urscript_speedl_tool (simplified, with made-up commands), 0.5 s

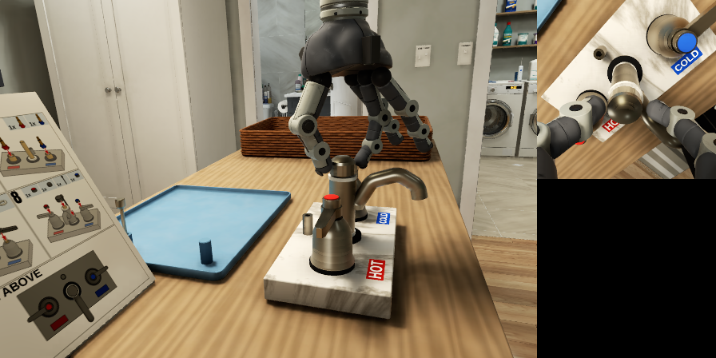R 100 120 514, 0 100 0, 92 0 39, 40, tips 0 -33 176, 30 118 162, 0 30 178, -30 116 163. Base. Camera 1117, -1 28 96, 100 5 0

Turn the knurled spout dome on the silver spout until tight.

speedl(in_tool([0.003, -0.001, -0.011, 0.00, 0.01, -1.87]), a=5)
rq_move(187)
set_thumb([0.000, 0.000, 0.000])
set_index([0.000, 0.005, -0.002])
set_middle([0.000, 0.000, 0.000])
set_ring([0.000, 0.008, -0.005])
set_base([0.000, 0.000, 0.000])
